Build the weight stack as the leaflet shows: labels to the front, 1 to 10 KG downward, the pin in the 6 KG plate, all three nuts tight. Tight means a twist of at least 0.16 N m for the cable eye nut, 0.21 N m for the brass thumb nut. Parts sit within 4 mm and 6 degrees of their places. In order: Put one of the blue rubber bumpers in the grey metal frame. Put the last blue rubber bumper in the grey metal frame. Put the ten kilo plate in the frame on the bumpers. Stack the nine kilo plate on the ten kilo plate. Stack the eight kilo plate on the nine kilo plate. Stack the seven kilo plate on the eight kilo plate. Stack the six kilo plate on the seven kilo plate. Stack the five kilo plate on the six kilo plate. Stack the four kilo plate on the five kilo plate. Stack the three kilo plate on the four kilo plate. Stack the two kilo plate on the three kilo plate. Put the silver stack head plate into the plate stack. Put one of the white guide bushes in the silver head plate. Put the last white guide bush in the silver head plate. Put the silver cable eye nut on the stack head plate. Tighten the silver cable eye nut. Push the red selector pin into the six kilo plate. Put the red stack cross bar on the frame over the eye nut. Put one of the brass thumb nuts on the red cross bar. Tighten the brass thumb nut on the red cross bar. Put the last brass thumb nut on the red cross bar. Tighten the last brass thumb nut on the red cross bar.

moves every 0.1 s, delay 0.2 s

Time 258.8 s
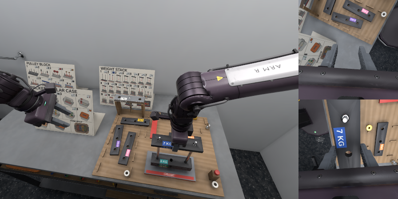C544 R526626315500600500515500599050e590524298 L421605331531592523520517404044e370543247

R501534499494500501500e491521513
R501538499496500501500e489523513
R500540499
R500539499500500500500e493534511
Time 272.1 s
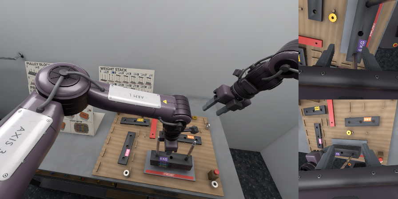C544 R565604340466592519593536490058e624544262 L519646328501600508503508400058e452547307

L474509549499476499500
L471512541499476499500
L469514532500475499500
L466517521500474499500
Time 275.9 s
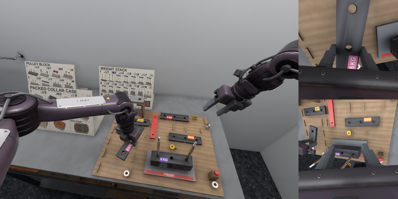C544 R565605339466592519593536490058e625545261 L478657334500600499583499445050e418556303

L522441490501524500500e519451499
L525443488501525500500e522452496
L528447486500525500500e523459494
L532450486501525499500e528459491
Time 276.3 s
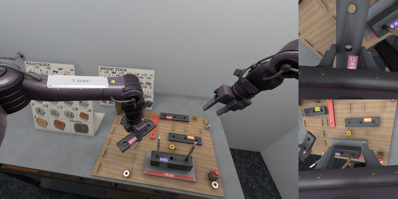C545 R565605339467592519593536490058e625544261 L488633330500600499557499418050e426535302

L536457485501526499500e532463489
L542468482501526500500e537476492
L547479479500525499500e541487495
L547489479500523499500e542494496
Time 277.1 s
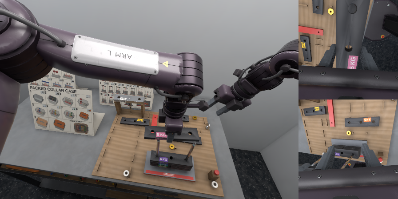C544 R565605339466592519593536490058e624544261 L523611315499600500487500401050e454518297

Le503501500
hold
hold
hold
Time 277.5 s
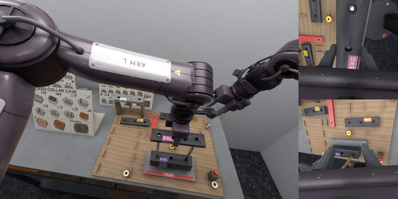C544 R565605339467592519593536490058e624544261 L525614314499600499484499401050e456519297

hold
L500503498501501500500
L499509497
L499512497
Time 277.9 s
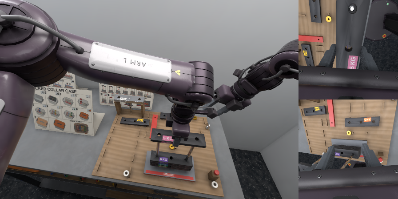C544 R565605339466592519593536490058e624544261 L525614315499600500484500401050e456520297

L499512498
L499509498
L499506498
L499506499
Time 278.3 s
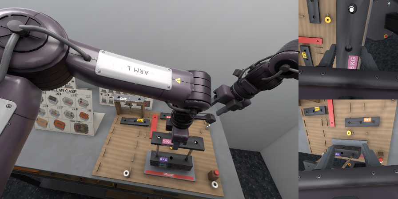C544 R565605339467592519593536490058e624544261 L525621314499600500483500401050e457524298

L499511499
L499523499501500499500
L498538499503500499500e508519506
L498552499504500500500e511525507
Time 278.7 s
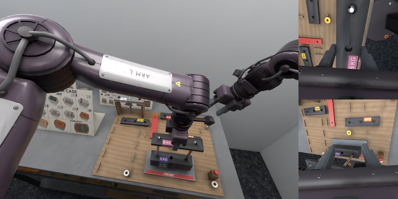C544 R565605340467592519593536490058e625544263 L526623315500600502483502401050e458525301

L500498502500500500500
hold
hold
hold
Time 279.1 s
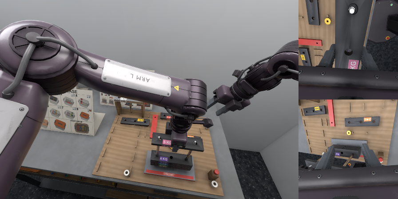C544 R565605340466592519593536490058e624544262 L526625316500600501484501401050e458526300

hold
L499496498
L499496498500500500500
hold
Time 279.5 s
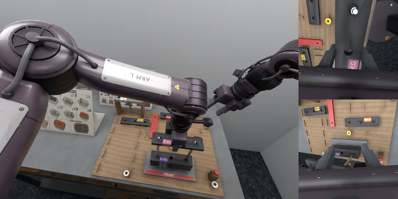C544 R565605339467592519593536490058e624544262 L526626315500600501484501401050e458526300

hold
L498496498500500500510
L499499498500500500504
L499499499
R499500498 L499497499
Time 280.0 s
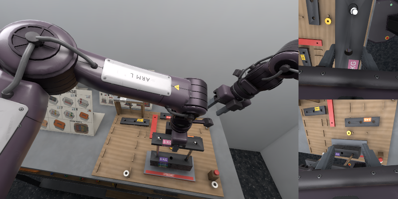C544 R565605339467592519593536490058e624544261 L526626315500600501484501401050e458526299

L499495499
L499494499
L499493499
L498495499
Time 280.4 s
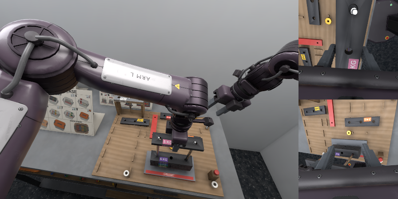C544 R565605339467592519593536490058e624544262 L526624315500600501484501401054e458525300

hold
L499499498
L499499498500500499460
R499499499 L499499499500500499460
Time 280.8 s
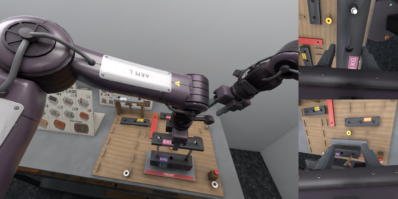C544 R565605339467592519593536490058e624544262 L526623315500600501484501401054e457525299

L499500499500501500460
L499500499501500500460
L499500499501500500490
L499500499500500500490
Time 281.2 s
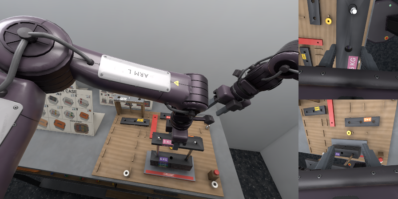C544 R565605339467592519593536490058e624544262 L526622315501600501484501401050e457525300

L499500499500501500490
hold
hold
hold
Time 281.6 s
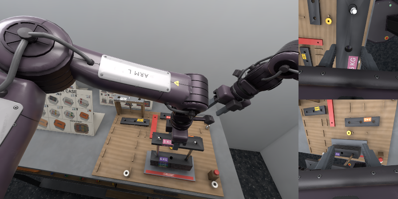C544 R565605339467592519593536490058e624544262 L526622315501600501484501401050e457525300

hold
L499498499
L498496498
L497495497500500500500
L497495497
L498495497500500499500
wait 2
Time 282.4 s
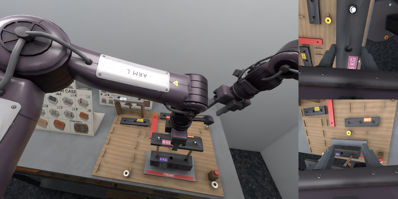C544 R565605339466592519593536490058e624544261 L525622314500600501484501401050e456524299

hold
L499496499
hold
L499497498
L499499498
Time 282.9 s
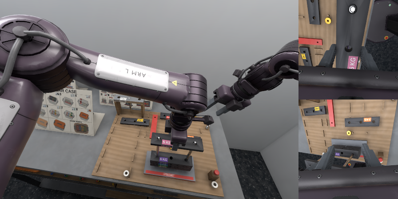C544 R565605339466592519593536490058e624544261 L525622314501600501484501401050e456524299

L499501498
L499502498
L499501499
L498499499
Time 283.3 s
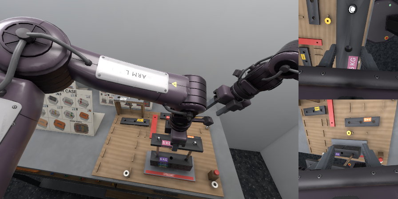C544 R565605339467592519593536490058e624544261 L525624314501600501484501401050e456525300

hold
hold
hold
L499504498
L499513498501499499500
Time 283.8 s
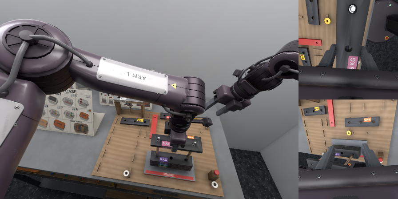C544 R565605339467592519593536490058e624544261 L525625314501600501484501401050e456526300

L499521498503499499500
L499526499505500499500
L499532498505500499500e509515503
L499535498504500499500
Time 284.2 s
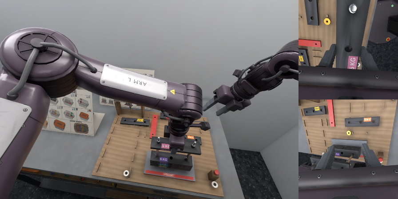C544 R565605339467592519593536490058e624544261 L525631314502600503485503401050e457530301

L499536498
L499534498501500499500
L499527499e500529505
L499518498e499528504
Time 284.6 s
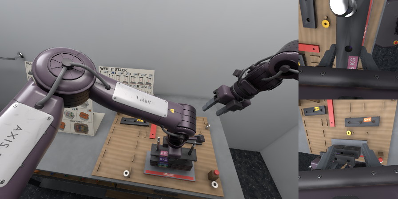C544 R565605339467592519593536490058e624544261 L525651314502600509484509402050e461541303

L498510498e499518502
L499504498e499512501
L499500498e498507501
hold
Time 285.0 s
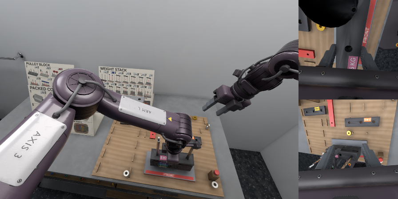C544 R565605339467592519593536490058e624544261 L525659314503600509485509402050e460550304

L499496498500500500500
hold
L499499499
hold
hold
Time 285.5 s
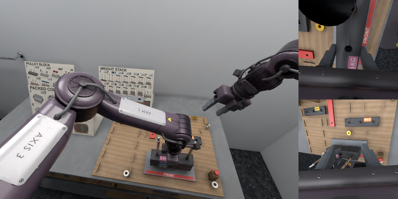C544 R565605339466592519593536490058e624544261 L525660314502600509484509402050e460551305

hold
L499498498501500500510
L499498498501500500508
hold
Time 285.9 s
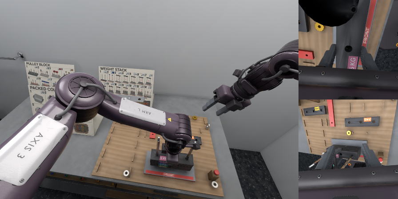C544 R565605339467592519593536490058e624544262 L525660314502600509484509402050e460551305

hold
hold
hold
L499498500
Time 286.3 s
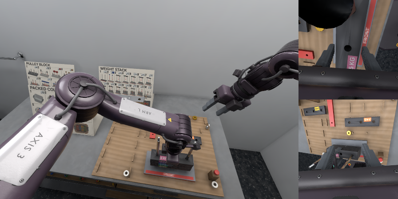C544 R565605339467592519593536490058e624544262 L525660314502600509484509402058e460551305

L499489500
L499477499
L499464499
L498455499
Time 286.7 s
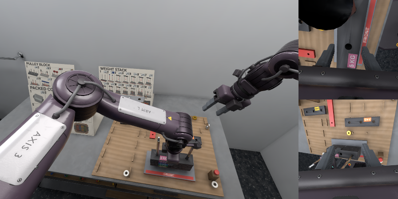C544 R565605339466592519593536490058e624544262 L525657314502600509484510402058e460550305

L492452499500499499500e485472498
L483454501500498498500e476473498
L468463503500494497500e461478498
L453475505500491495500
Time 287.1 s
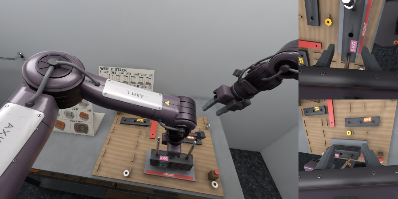C544 R565605339466592519593536490058e624544262 L522635315504599510486510402058e450536305

L446482507500489494500
L444484507500489494500
L444485506500489494500
L445485506500490494500e440499474
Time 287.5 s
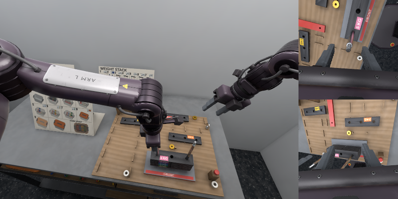C544 R565605339467592519593536490058e625544262 L500625319511599511503511401058e423532301

L446484506500490495500e443498468
L445484506500489495500e446502463
L444485507500489495500e450505459
L443486507500490494500e456509456
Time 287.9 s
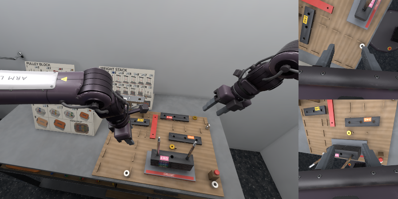C544 R565605339466592519593536490058e625544261 L476618322518597514520510403058e396532287

L444485507500490494500e462511455
L444485507500489495500e469512457
L444485508500489495500e475513459
L445485508500489494500e481513462
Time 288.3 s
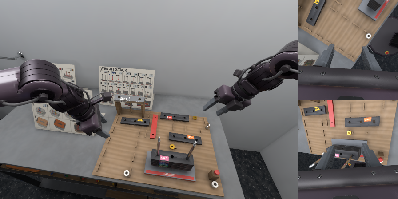C544 R565605339466592519593536490058e625544262 L451612327524595517536508407058e378537267

L449486507500490495500
L453487505500491496500
L464490504500493497500
L476493503500495498500
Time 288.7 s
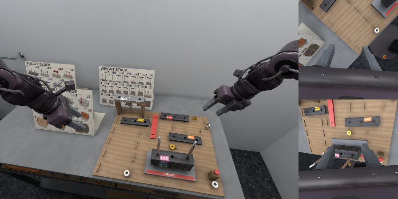C544 R565605340467592519593536490058e625544262 L428606331529593521551504414058e371543251

L488496502500497499500
L497498500
L500499499
hold
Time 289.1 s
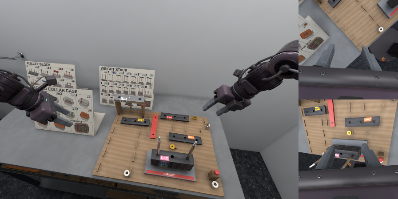C544 R565605340467592519593536490058e625544262 L421604332531592523555502416058e370544249

hold
hold
hold
L501500499
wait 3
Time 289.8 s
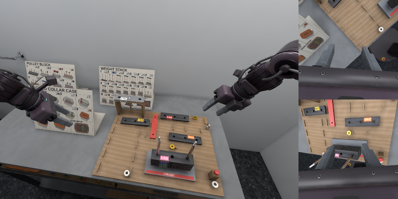C544 R565605340467592519593536490058e625544262 L421604332530593523555502416058e370544249

B500499494
B500496481
B500493465
B500491452
B499489442
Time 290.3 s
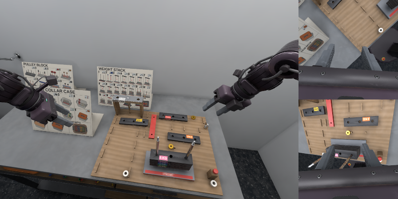C544 R566605340467592519593535490058e626544262 L422604332531592523555502416058e371544249

B499487435
B499486432
B499487432
L500499498 B499488437
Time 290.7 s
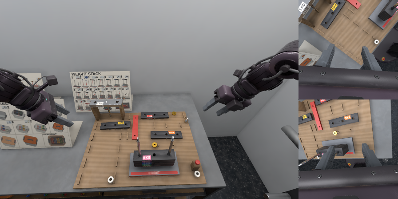C544 R565605339467592519593536490058e627544258 L422604332530593522555502416058e371544252

B500489445
B500491456
B500494468
B500497484
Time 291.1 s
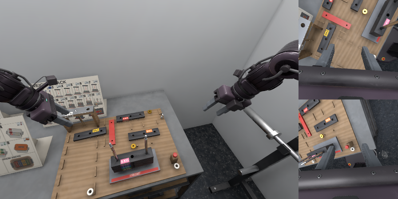C544 R565605339466592519593536490058e626544260 L421604332530593523555502416058e370544251

B500499492
B501498485
B503495470
B504492455
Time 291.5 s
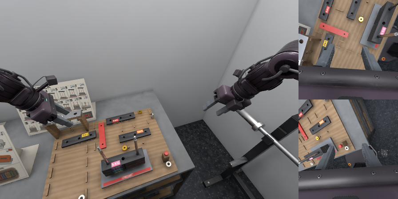C544 R565605340467592519593536490058e626544261 L421604332530593523555502416058e370544250

B504489444
B505487436
B506487432
B505488432
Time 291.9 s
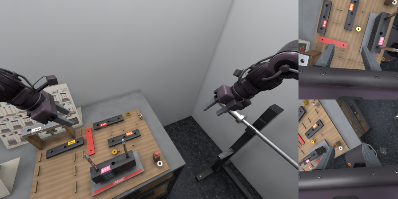C544 R566605340467592519593535490058e626544262 L422604332531592523555502416058e371544249

B504489436
B504490443
B504491453
B503494466
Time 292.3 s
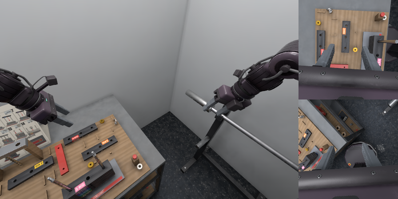C544 R565605339466592519593536490058e626544259 L421604332530593522555502416058e370544251

B502497481
hold
hold
hold
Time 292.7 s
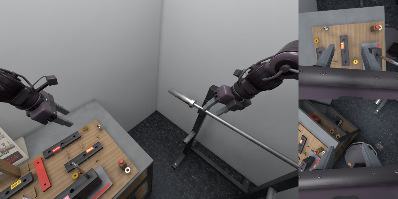C544 R565605339466592519593536490058e624544261 L421604332530593522555502416058e368544248

hold
hold
hold
L494509501499499501504
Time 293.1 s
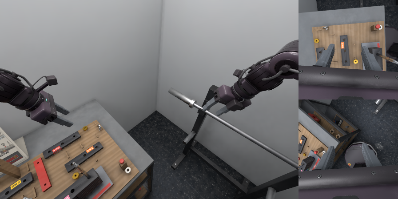C544 R565605340467592519593536490058e626544262 L422604332531593523555502416058e370544249

L484521502498499502500
L476532505497498504500
L470540507496497505500
L466545508495497505500
